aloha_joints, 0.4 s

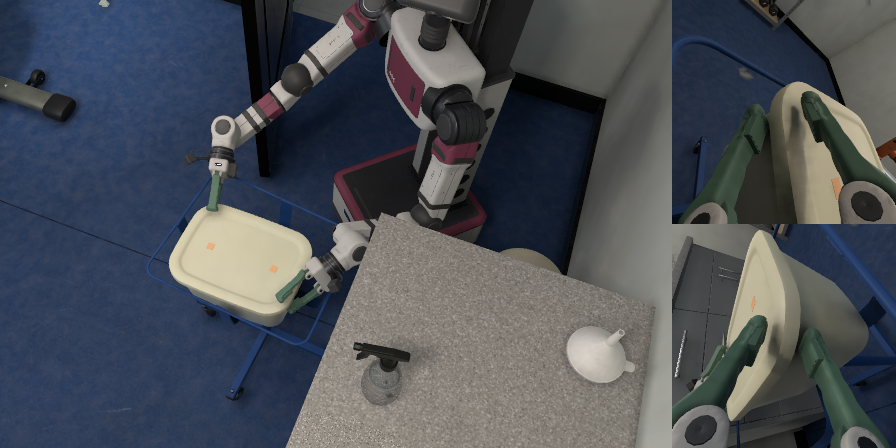R joints 59 1 14 -92 45 -12, 665 45 653, 48 80 -36, -11 -35 -93, 34. L joints 12 16 96 -10 -38 -88, 588 368 653, 94 20 -29, 35 -36 87, 35. Torso joints 471. Camera 792 973 2144, -23 -44 -87, -91 41 4
[0.217, 0.285, 1.670, -0.183, -0.668, -1.528, 0.35, 1.029, 0.025, 0.252, -1.598, 0.788, -0.211, 0.34, 0.471]

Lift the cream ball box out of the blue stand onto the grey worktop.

[0.219, 0.288, 1.665, -0.168, -0.663, -1.540, 0.00, 1.052, 0.023, 0.204, -1.576, 0.788, -0.236, 0.00, 0.471]
